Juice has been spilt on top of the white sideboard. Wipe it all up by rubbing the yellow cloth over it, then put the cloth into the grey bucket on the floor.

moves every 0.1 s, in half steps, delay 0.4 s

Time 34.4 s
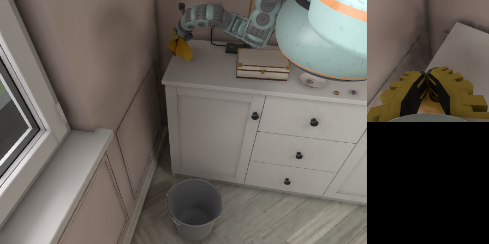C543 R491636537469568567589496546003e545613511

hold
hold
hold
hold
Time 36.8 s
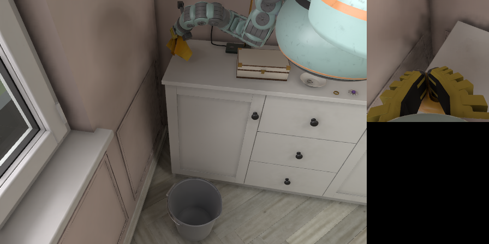C543 R490633533470568567589495545003e543610510

hold
hold
hold
R485506487500494500500
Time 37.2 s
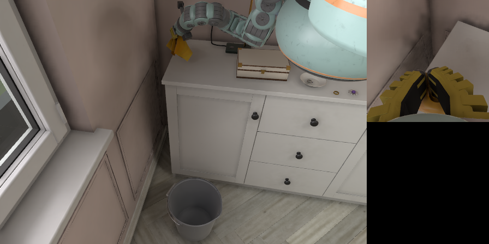C543 R490633533470568567589495545003e543610510

R469512471498486499500
R448518452495478497500
R438520439493470495500
R434520427492466494500
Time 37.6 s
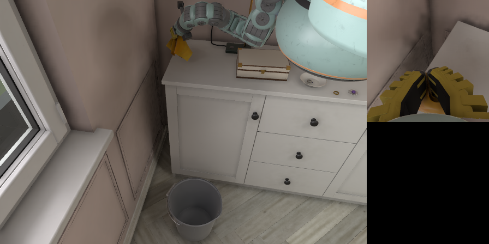C543 R490633533469568566589495546003e543610510

R437518419492464494500
R444514417492464494500
R454512416491462491500
R464514416490462490500
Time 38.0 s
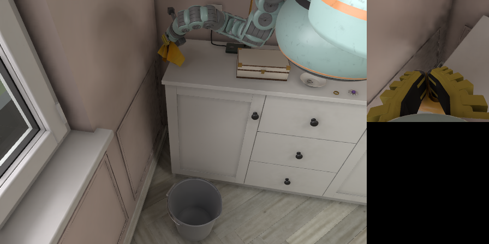C543 R479637523461571558580495560003e537611507

R473516413491464489500
R487520410489466488500e477514470
R498526408490466486500e485514470
R512538406491468484500e494510474
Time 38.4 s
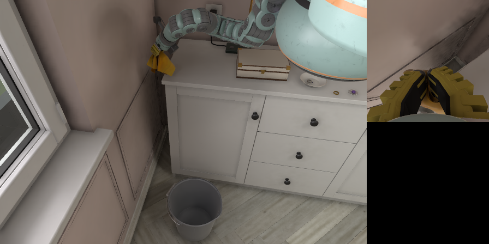C543 R468640506452577542561495579003e529611502

R523548408493470485500e498512474
R532558412493474485500
R540566418494476484500
R543570425494480484500
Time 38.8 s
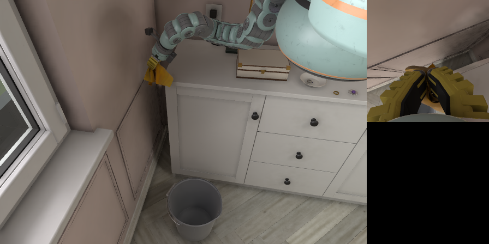C543 R466645487451584524540496592003e525613496

R545572429496482485500
R546578434496486488500
R545580436496488488500e512530472
R547582440496488488500
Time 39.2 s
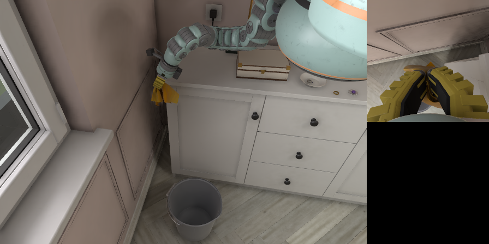C543 R473658470457590512522497598003e525617490

R546580442498488489500
R548584446498490489500e511534466
R547584447500492490500e510530465
R544584450499492492500e513538460
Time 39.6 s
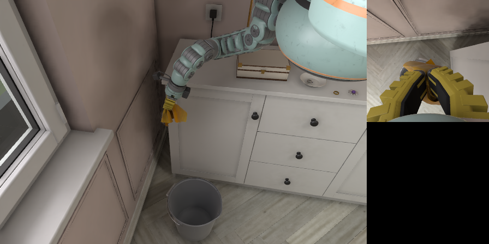C543 R482674456465594507511497599003e528624483

R544586448497492490500
R545588449497492490500
R543586452499494492500
R544586455500494493500
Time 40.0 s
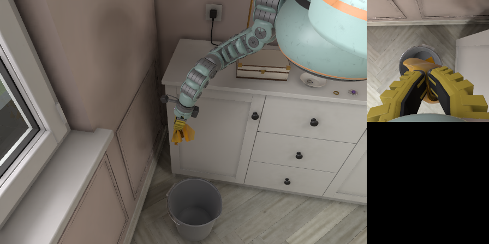C543 R491692445472596504504497600003e530632476

R543584457500494493500
R536572462499496494500
R526556469498496496500
R519542477
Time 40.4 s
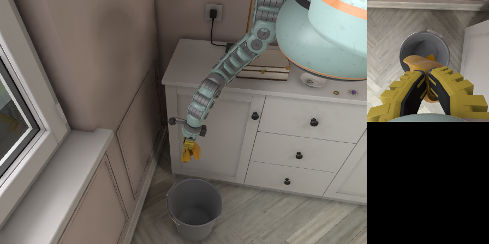C543 R500710435478598502499498600003e534641465

R515530486500498497500
R510516490
R502506497
hold
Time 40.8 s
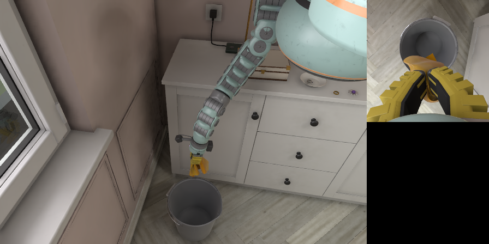C543 R507725428482598501496498600003e538646452

hold
hold
hold
hold
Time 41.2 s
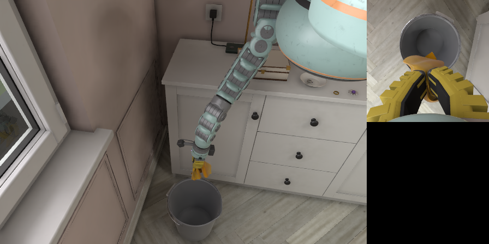C543 R509728427483599500495499600003e539646445

hold
R500504500e500504500
R500510500e500510500
R500520500e500520500
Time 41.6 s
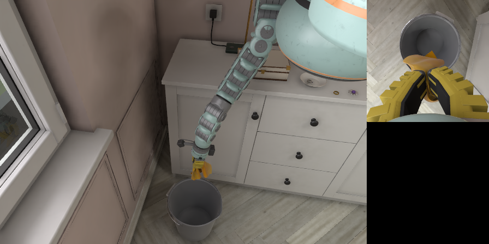C543 R509728427483599500495499600003e539646445

R500528500e499530502
R500536500e500538503
R500542500e500544503
R500550500e500550500
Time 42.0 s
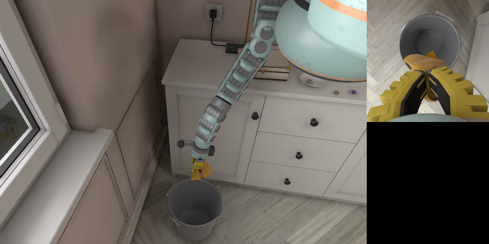C543 R509729427483599500495499600003e539647445

R498556499e498548486
R498560499e493542471
R500554500e494538477
R500542500e500542497
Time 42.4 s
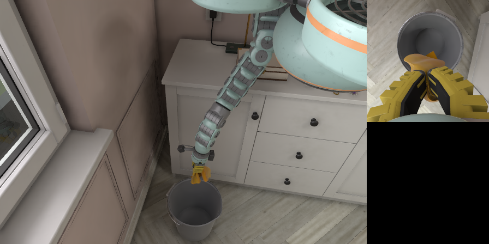C543 R509738427483599500495499600003e539654445

R499540502e501546508
R500540500e501544506
R500542500e499538492
R500542500e501542498
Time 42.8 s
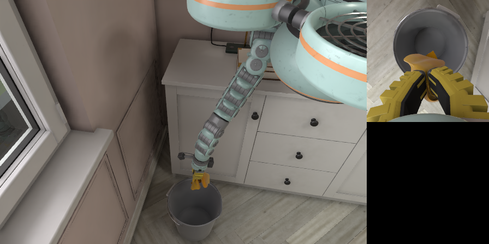C543 R509749426484599500495499600003e538663440

R500544500e500546503
R500544500e499546504
R500542500e500542500
R498542499e499540494
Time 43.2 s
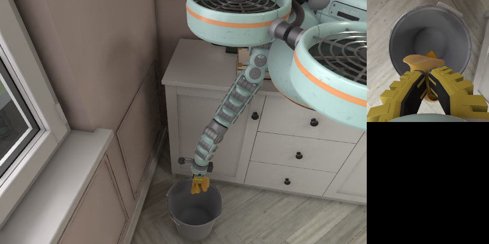C543 R509758427483599500495499600003e538672441

R500542500e500544500
R498540499e500546507
R500542500e498542499
R502542501e497538493
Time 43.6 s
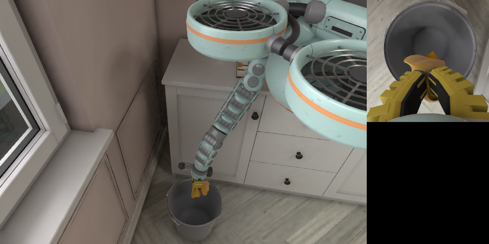C543 R509767427483599500495499600003e538681441

R500538500e502540504
R498540499e500542500
R500542500e501544506
R501540498e498540499
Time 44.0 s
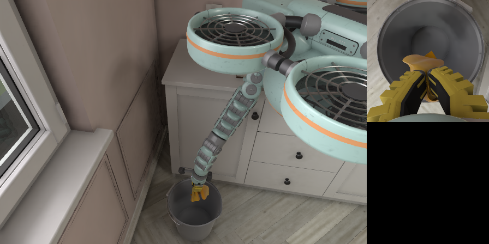C543 R509776427484599500495499600003e538690441

R497536500e500538500
R500540503e502542501
R500544500e500546500
R501546498e500546500
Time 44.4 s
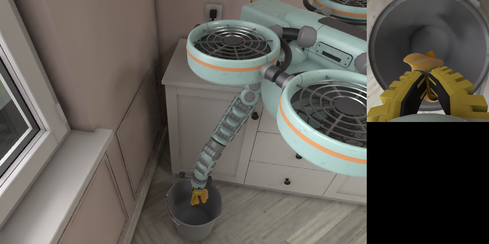C543 R509784426483599500495499600003e538698441

R500544497e499546504
R498542499e499542502
R500536503e503542510
R502530501e507546525
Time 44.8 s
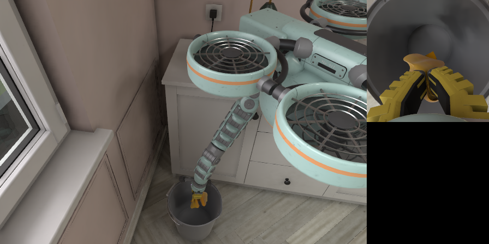C543 R509793427483599500495499600003e538707441

R502522501e504540525
R498512499e500520510
Re497506500
R498500496
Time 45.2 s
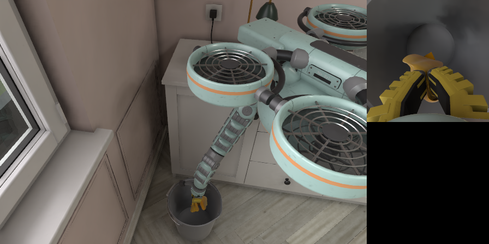C543 R509801426483599500495499600003e538716442

hold
hold
hold
hold
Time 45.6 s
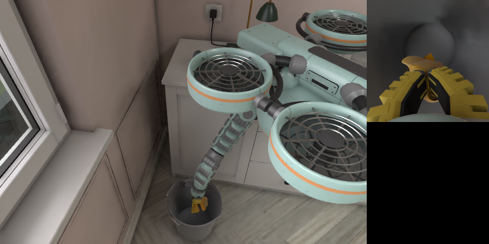C543 R509803427483599500495499600003e539721445

hold
R500500500500500500540
R500500500500500500540
R500500500500500500540
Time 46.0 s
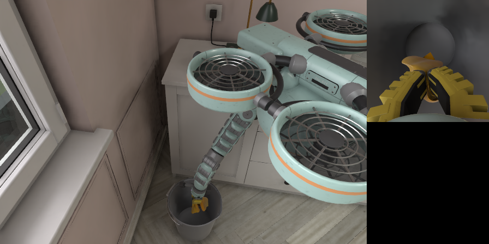C543 R509803426483599500495499600003e539721445

R500500500500500500540
R500500500500500500540
R500502500500500500540
R500502500500500500534
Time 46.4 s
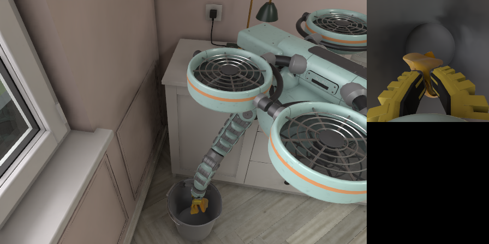C543 R509803427483599500495499600013e539721445

R500500500
hold
hold
hold
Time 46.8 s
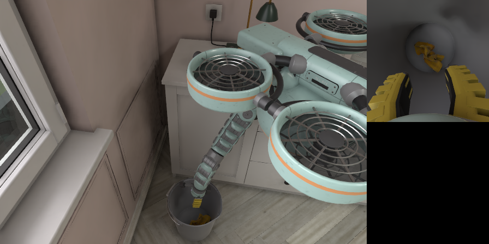C543 R509803426483599500495499600048e539721445

hold
R500498500
R500486500e500486500
R500470500e500468497
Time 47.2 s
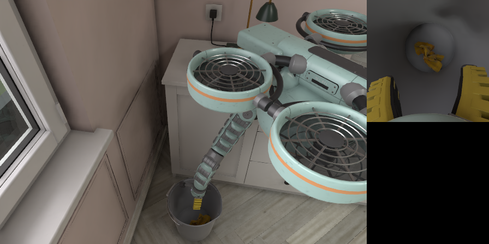C543 R509803427483599500495499600071e539721445

R498456499e500456497
R498446499e501452508
R502442501e501452516
R500448503e499452509
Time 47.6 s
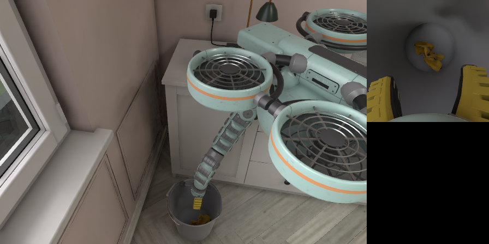C543 R509801427483599500495499600071e539721446

R502452501e499452502
R502456501e500452497
R500456500e498450496
R502464501e498450486
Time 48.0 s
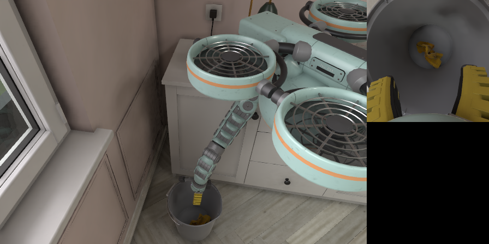C543 R509789426483599500495499600071e539711447

R500474500e498460482
Re496482488
hold
hold
